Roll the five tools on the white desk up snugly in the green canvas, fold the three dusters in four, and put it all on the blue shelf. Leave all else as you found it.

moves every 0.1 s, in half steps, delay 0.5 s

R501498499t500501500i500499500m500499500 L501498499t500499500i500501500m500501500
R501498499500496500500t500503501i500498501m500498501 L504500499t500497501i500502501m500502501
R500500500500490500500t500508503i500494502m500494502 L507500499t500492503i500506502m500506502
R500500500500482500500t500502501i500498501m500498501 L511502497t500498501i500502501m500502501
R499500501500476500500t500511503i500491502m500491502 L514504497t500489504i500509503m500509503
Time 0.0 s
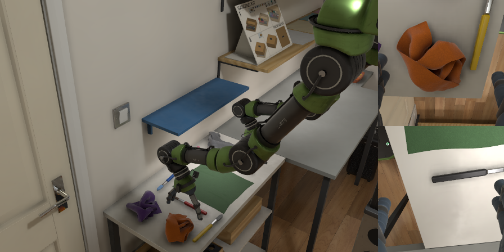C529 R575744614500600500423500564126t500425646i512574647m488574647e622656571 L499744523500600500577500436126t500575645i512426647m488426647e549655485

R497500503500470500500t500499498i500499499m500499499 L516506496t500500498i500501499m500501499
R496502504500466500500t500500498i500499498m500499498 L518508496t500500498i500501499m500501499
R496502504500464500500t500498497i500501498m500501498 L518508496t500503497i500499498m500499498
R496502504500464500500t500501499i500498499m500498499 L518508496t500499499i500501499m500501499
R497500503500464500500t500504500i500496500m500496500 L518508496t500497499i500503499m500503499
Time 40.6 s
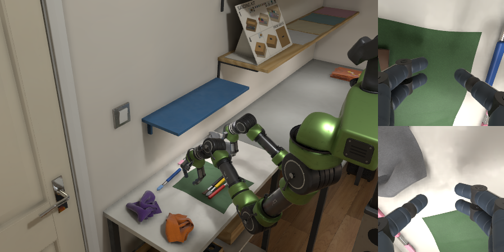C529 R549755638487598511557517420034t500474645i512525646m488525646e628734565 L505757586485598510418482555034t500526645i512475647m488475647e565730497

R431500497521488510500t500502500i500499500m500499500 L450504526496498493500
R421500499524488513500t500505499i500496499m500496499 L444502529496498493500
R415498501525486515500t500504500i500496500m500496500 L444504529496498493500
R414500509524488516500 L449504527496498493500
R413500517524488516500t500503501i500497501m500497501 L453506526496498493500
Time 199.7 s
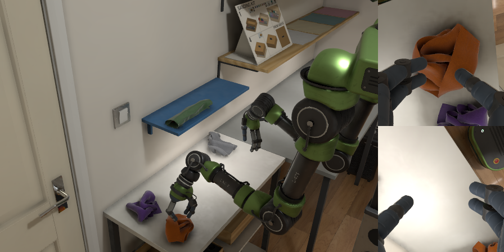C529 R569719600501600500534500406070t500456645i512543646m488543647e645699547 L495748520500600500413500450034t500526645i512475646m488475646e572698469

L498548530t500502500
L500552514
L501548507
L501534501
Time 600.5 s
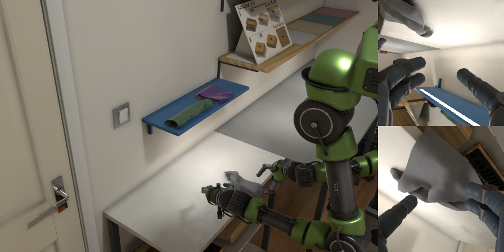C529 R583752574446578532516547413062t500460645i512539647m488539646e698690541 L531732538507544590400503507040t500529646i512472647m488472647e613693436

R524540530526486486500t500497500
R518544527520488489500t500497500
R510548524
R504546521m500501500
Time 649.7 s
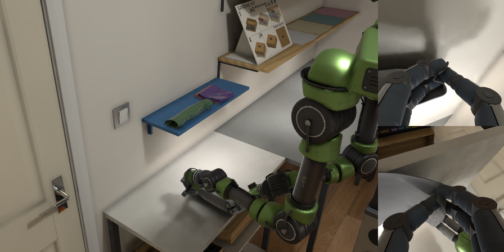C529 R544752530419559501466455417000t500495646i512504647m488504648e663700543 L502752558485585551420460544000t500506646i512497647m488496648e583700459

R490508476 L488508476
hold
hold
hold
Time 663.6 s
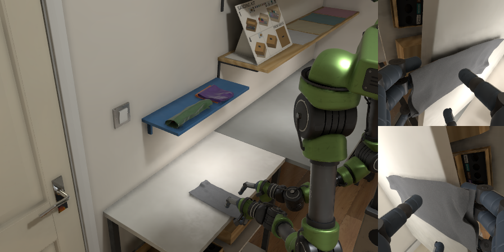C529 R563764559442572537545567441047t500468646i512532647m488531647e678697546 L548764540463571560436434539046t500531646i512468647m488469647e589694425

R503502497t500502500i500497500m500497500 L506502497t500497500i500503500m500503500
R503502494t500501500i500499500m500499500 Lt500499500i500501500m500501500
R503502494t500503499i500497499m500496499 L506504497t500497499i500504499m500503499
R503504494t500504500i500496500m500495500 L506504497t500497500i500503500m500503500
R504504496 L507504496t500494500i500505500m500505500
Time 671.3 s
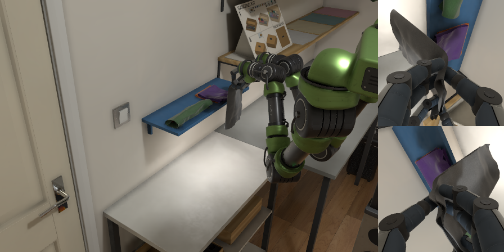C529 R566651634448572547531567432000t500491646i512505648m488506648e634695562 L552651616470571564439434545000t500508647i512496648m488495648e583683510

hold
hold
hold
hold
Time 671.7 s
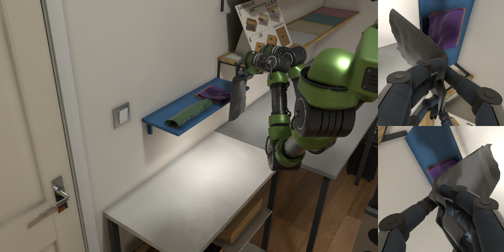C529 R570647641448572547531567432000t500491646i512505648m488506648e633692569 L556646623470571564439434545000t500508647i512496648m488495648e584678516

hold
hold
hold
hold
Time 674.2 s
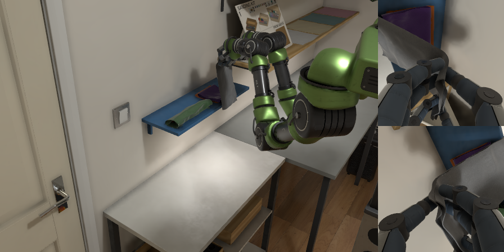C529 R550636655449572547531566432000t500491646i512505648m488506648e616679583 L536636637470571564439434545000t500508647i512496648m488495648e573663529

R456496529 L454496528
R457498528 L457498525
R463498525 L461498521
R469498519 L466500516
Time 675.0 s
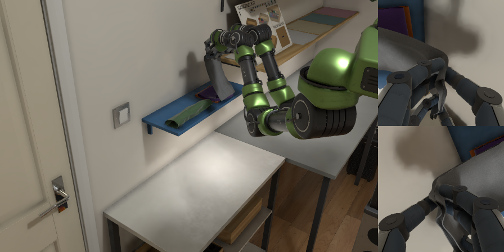C529 R537632665449572547531566432000t500491646i512505648m488506648e609671589 L522632647471571564439435545000t500508647i512496648m488495648e566653535

hold
L497500494
hold
hold
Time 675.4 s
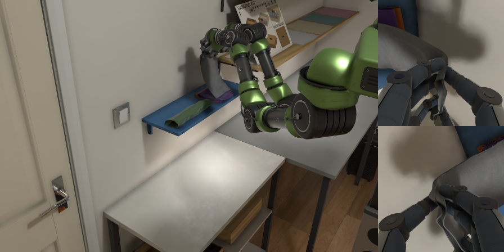C529 R533632668449572547531566432000t500491646i512505648m488506648e607669590 L519632650471571564439434545000t500508647i512496648m488495648e565652536

hold
hold
hold
hold
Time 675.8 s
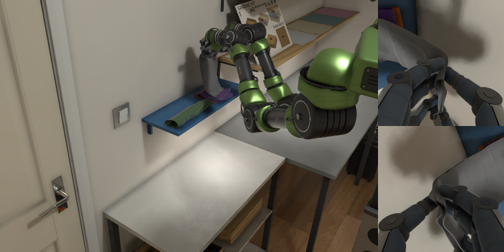C529 R533632668449572547531567432000t500491646i512505648m488506648e607669590 L519632650470571564439434545000t500508647i512496648m488495648e565651536

hold
R511498489 L510498485
R524496479 L523496475
R539494468 L537494467
R547490460 L546490458
R553486457 L552488456
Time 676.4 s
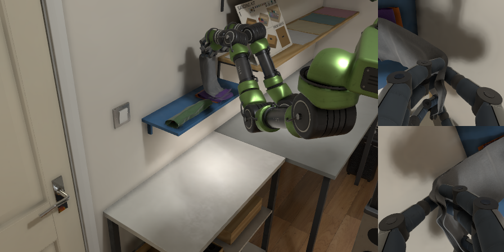C529 R533632668449572547531567432000t500491646i512505648m488506648e607669590 L519632650470571564439434545000t500508647i512496648m488495648e565651536

R556484454 L555484453
R556482454 L556482451
R557478453 L556480451
R556478451 L557480450
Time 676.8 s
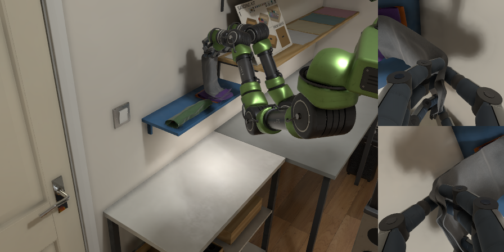C529 R538631665448572547530567432000t500491646i512505648m488506648e609672588 L523631646471571564439434545000t500508647i512496648m488495648e567654535

R557480453 L557482450
R559482451 L557482450
R559486451 L559486449
R559492451 L559492449
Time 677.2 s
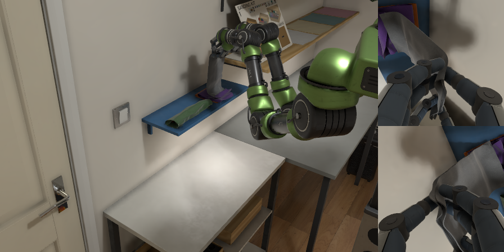C529 R547629658448571547530567432000t500491646i512505648m488506648e612674587 L532628640470571564440434545000t500508647i512496648m488495648e571658533

R557498450 L559496449
R555504450 L556504449
R552512450 L552512450
R546522450 L545524448
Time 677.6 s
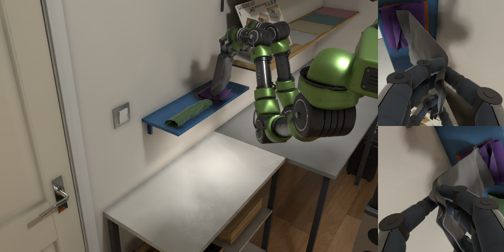C529 R556626651448571547530567432000t500491646i512505648m488506648e614676586 L541626633470571564440434545000t500508647i512496648m488495648e576661531

R540532450 L539534448
R532542450 L532542447
R526550450 L526548450
R519554451 L521554449
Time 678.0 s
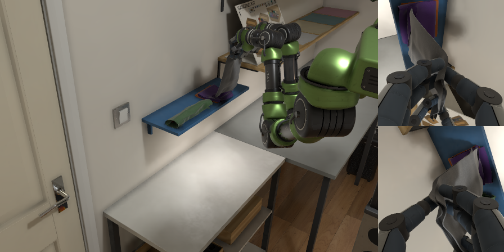C529 R564626644448571547530567432000t500491646i512505648m488506648e617679584 L550626626470571564439434545000t500508647i512496648m488495648e581665529

R515558452 L514558451
R509560452500498500500 L508560451
R505562453 L504560452
R499562453 L499562453500498500500
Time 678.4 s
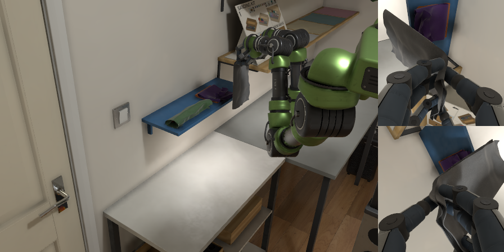C529 R570632637448571547530567432000t500491646i512505648m488506648e622685578 L556632619470571564439434545000t500508647i512496648m488495648e584672523

R495564455499498501500 L497564453
R492564457500498500500 L495564455
R491566459500496500500 L492564455500498500500
R491566459 L492564457
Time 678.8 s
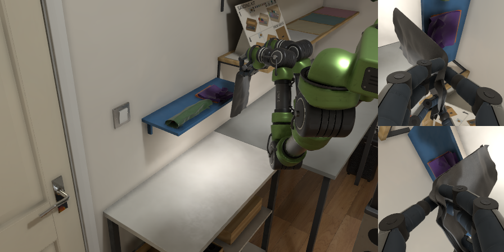C529 R572641631448571547531567432000t500491646i512505648m488506648e630692568 L558641612470571564439434545000t500508647i512496648m488495648e585680514

R492566457500496500500 L492566457500496500500
R494566456 L491566459
R494566456500496500500 L491566459
R494568459 L491566459
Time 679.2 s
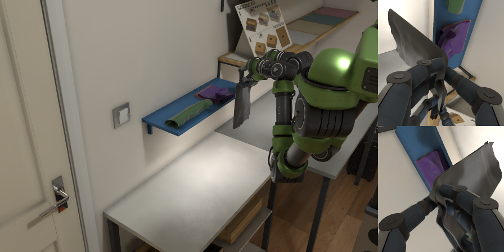C529 R571650624448572546532567433000t500491646i512505648m488506648e638697557 L557650606470571564439434544000t500508647i512496648m488495648e585686505

R491568462499496501500 L489566460500498500500
R489566463 L489564463
R491562464500496500500 L491560464
R492556469 L492552469501498501500
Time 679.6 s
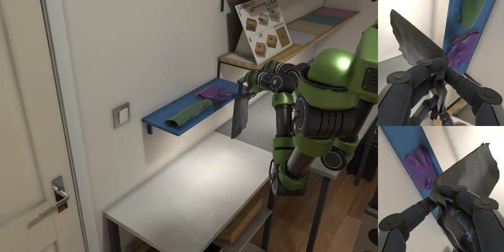C529 R570660618447572545533567433000t500491646i512505648m488506648e648699547 L556661600469571563438434543000t500508647i512496648m488495648e585692494

R493548473 L493544473
R495532480 L496530482
hold
R499508493
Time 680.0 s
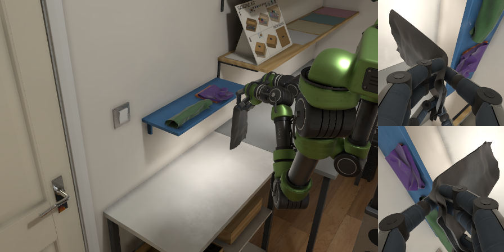C529 R569670613446572544534567434000t500491646i512505648m488506648e658700540 L555671595469571563438434543000t500508647i512496648m488495648e585696484

hold
hold
hold
hold
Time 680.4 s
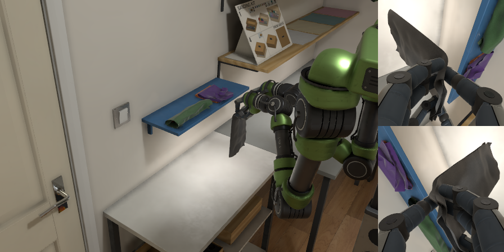C529 R568676610446572544535567434000t500491646i512505648m488506648e663699537 L554676592468570563438434542000t500508647i512496648m488495648e585697478

hold
hold
L500498497
hold
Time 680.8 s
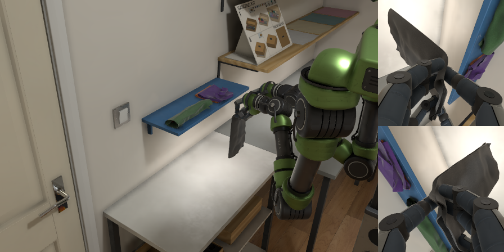C529 R568677610446572544535567434000t500491646i512505648m488506648e663699536 L554677592468570563438434542000t500508647i512496648m488495648e585697477

R501500496 L500500494
R503506489 L502506487
R505512479500498500500 L505512476
R508520468 L506520466499498499500
R509526461501498499500 L508526459
R509530455501498499500 L509530455
R509532452500498497500 L509532452
R509534452500496497500 L508534451499500501500
R508534451 L508536451
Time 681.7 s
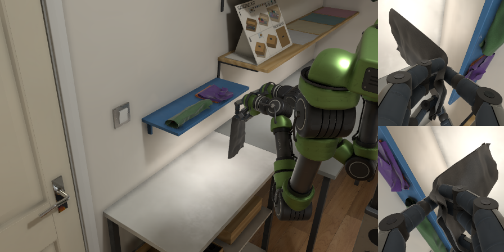C529 R568678608446572543535567434000t500491646i512505648m488506648e666699535 L554678590468570563438434542000t500508647i512496648m488495648e585698474

R509534452500496497500 L508534451497500500500
R511536451 L511534451497498500500
R511534451500498497500 L512534449
R512534449500498497500 L512534449
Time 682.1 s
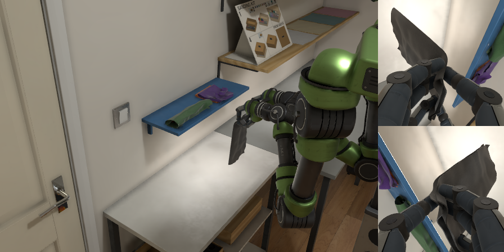C529 R569683602446572543537566435000t500491646i512505648m488505648e673698532 L555683584468571563438434542000t500508647i512496648m488495648e585699466

R512530449500496497500 L511532448499500499500
R514530448 L511530448
R514528448497496497500 L512528446497500497500
R514528448 L515528446
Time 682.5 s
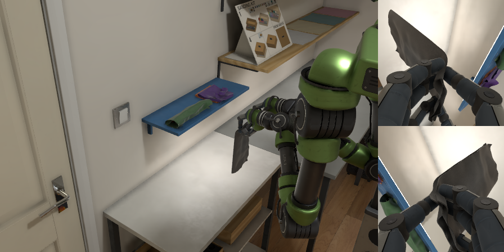C529 R571688594446573542539566436000t500491646i512505648m488505648e681696532 L556688576467572562437435543000t500508647i512496648m488495648e585700457

R514526448497496497500 L515526446496498499500
R514526448497496497500 L515526446496498499500
R515526446 L514526448497500497500
R514528448497496497500 L514528448497500497500
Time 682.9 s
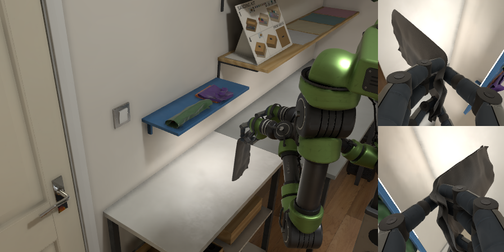C529 R572693587446574541541565436000t500491646i512505648m488505648e689694533 L558693569468572561437435543000t500508647i512496648m488495648e585699447

R514528448 L514528448497500497500
R512530449496496496500 L514530448496500496500
R512532449 L512532449
R512534452494496497500 L511534451496498496500
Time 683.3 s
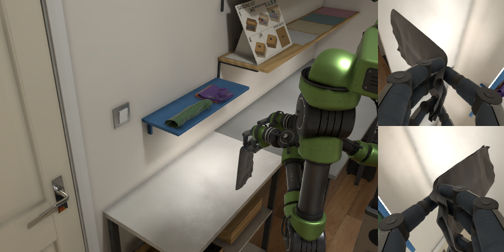C529 R574698579447575539543564436000t500491646i512505648m488505648e694692537 L561698560468574559436437544000t500508647i512496648m488495648e584698438

R512536455 L509536455
R511538459496496496500 L509538458497498497500
R508544465 L508544465
R503546472 L505546470
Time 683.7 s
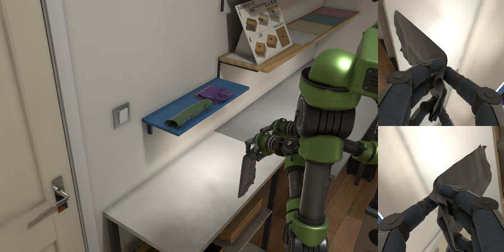C529 R577702571447576537545562436000t500491646i512505648m488505648e698690543 L563702553469575558435439545000t500508647i512496648m488495648e583696429

R502552479 L502552479499500499500
R500554486 L500554486
R497554494 L496554493
R492550500 L492550500
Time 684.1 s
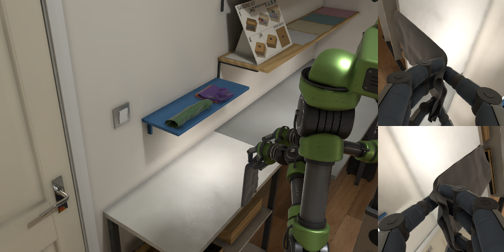C529 R578708564448578535547560435000t500491646i512505648m488505648e699689549 L564708546470577557434441545000t500508647i512496648m488495648e580693422

R484540507 L484542507
R476532515 L474532514
R467520524501500501500 L466522522501500501500
R461512529 L460512528
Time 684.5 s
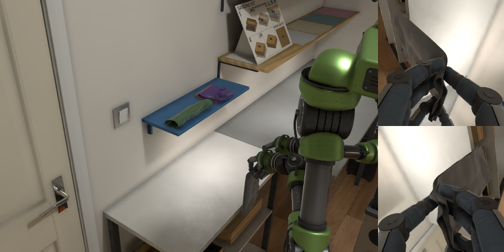C529 R578716561448579534548560436000t500491646i512505648m488505648e699689552 L564716542471577556433441546000t500508647i512496648m488495648e580692418

R457504533503500503500 L456504532503498503500
R456498535 L454498533
R454494536503502503500 L453494535
R454492536 L453492535503500503500
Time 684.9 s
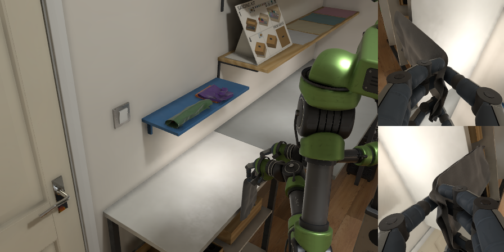C529 R576723562448579534548560435000t500491646i512505648m488505648e697690549 L562723544471577556433441546000t500508647i512496648m488495648e582692419

R453492535 L453492535
R456494535503500503500 L454494533503500503500
R457496533 L456496532503498503500
R458502532503500503500 L459500529
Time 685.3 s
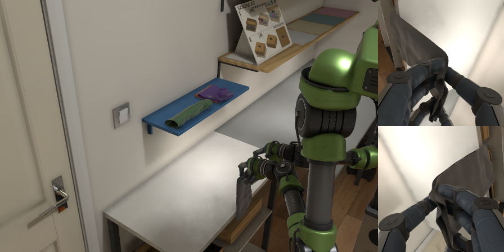C529 R569723567448578535547561436000t500491646i512505648m488505648e692693543 L555723549470576557433440545000t500508647i512496648m488495648e587694424

R463504528 L463504528
R470504524 L469504522501500501500
R481504515501500501500 L479504515
L489502505501500501500
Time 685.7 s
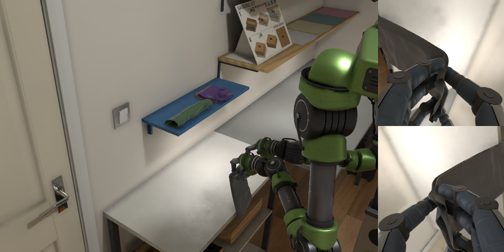C529 R562723572447577536546562436000t500491646i512505648m488505648e685695540 L548723554469575558434439544000t500508647i512496648m488495648e590696430

R497500503 L496500501
hold
hold
hold
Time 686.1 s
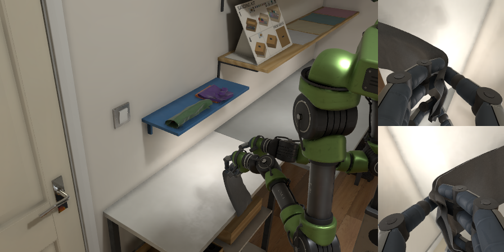C529 R556723577446576537546563437000t500491646i512505648m488505648e679697539 L542723558468575558434438543000t500508647i512496648m488495648e590697435

hold
hold
R497506503 L497506503
R490514507 L490514507
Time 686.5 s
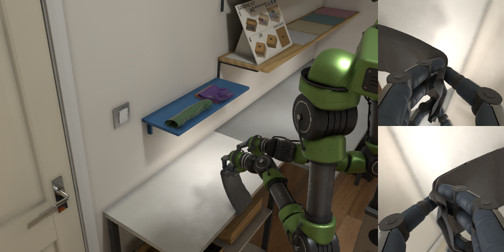C529 R555723577446576537546563437000t500491646i512505648m488505648e679697539 L541723559468574559435438543000t500508647i512496648m488495648e590697435

R484524512 L483524511
R480530517 L480528514
R478534518 L479534515
R480538517 L479536515
R481540512 L480540514
R484542512 L483542511
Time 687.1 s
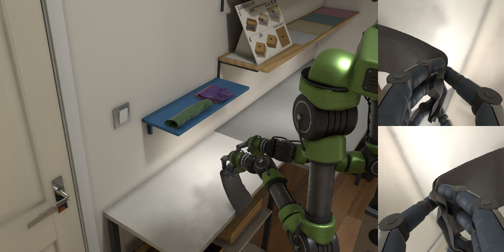C529 R554725578446576537545563437000t500491646i512505648m488505648e677697539 L540725560468574558435438543000t500508647i512496648m488495648e590698436

R487542510497500500500 L487544510499500499500
R490542510 L490542507
R493536507 L491538506499500499500
R494532506499500499500 L493532504
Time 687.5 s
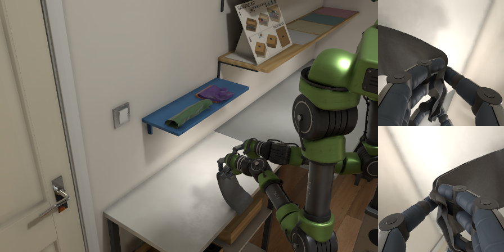C529 R550730581446576537546563437000t500491646i512505648m488505648e674698538 L536730562468574558435438543000t500508647i512496648m488495648e590698440

R497520503
hold
hold
hold
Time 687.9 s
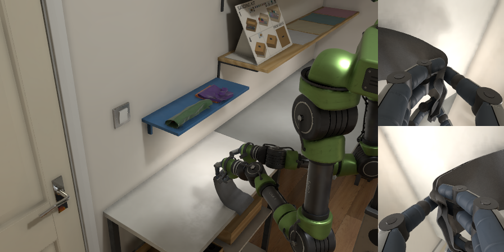C529 R548737583446576536546562437000t500491646i512505648m488505648e671699538 L534737564468575558434438543000t500508647i512496648m488495648e590699443

R501500499 L501500499
hold
hold
R509502494 L507502493499500499500
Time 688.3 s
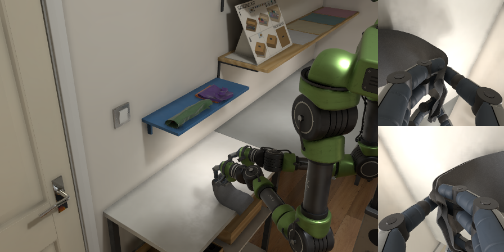C529 R547740583447577536546562436000t500491646i512505648m488505648e670699539 L533740565468575558434439544000t500508647i512496648m488495648e590699444

R514508489 L513508487
R521512485499500499500 L520512483
R524518482497500497500 L523518481499502499500
R526520481 L526520481
R527524479 L527524479497502497500
R527526479 L527526479
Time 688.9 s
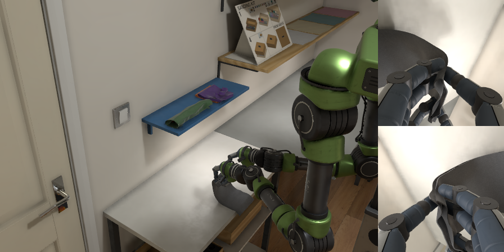C529 R548741583447577536546562436000t500491646i512505648m488505648e670699538 L534741564469576558434439544000t500508647i512496648m488495648e590699443

R529528481499500499500 L529528478
R527528479 L529528478
R527528479 L527528479
R527528479499498499500 L527530479499500499500
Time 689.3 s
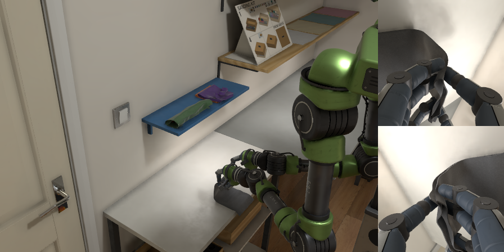C529 R551744580448578535547561436000t500491646i512505648m488505648e674698539 L537744562470576557434440545000t500508647i512496648m488495648e590698440

R529528481 L527530479
R527528479 L527528479
R527530479499500499500 L527528479499500499500
R527530479 L526528478
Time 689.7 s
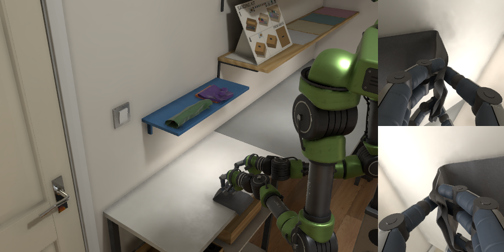C529 R556749577448578535547560435000t500491646i512505648m488505648e677698539 L542748559470577557433441545000t500508647i512496648m488495648e590698437

R527530479499500499500 L527530479
R526528481 L524530479499500499500
R526528481499500499500 L526530481
R526528481497500497500 L524528482497502497500
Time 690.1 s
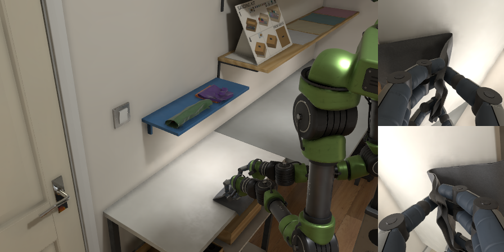C529 R560753574448579534548559435000t500491646i512505648m488505648e680697539 L546753556471577556433442546000t500508647i512496648m488495648e590697434

R526526483 L523526481
R521524485497500497500 L520524483497502497500
R519520488 L517520486
R511514492 L513514490
